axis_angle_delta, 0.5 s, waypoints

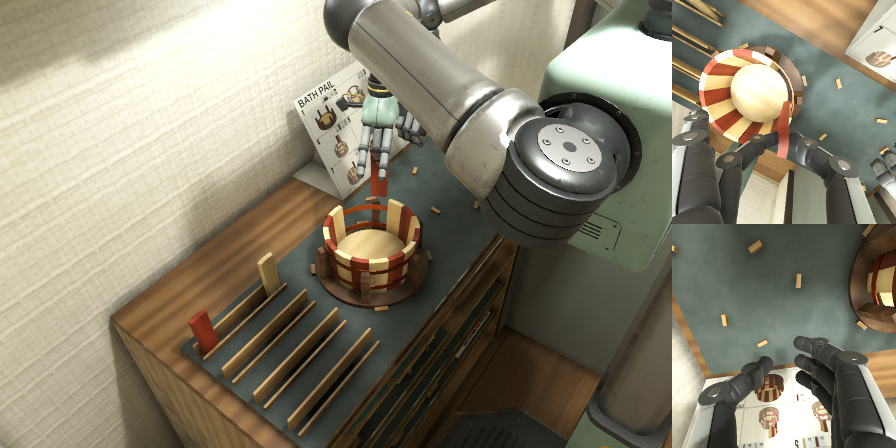R 562 -263 199, 0 0 -100, 3 100 0, 24, tips 0 -22 145, 23 20 146, 0 20 146, -23 20 146. L 526 -63 264, -6 11 -99, 44 -89 -12, 5, tips 0 13 144, 23 -88 141, 0 -11 146, -23 -88 141. Base. Camera -62 683 951, 51 -52 -68, -74 -67 -5

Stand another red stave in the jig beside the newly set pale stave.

right position: 0.0 0.1 0.0; rotation: -0.99 0.03 0.10 0.1; gripper: 2.4; thumb: 0.0 0.0 0.0; index: 0.0 0.0 0.0; middle: 0.0 0.0 0.0; ring: 0.0 0.0 0.0
left position: 0.0 -0.8 -0.2; rotation: -0.82 -0.55 -0.12 0.3; gripper: 0.0; thumb: 0.0 -1.2 -0.5; index: 0.0 0.0 0.0; middle: 0.0 1.8 -0.8; ring: 0.0 0.0 0.0
base: 0.0 0.0 0.0
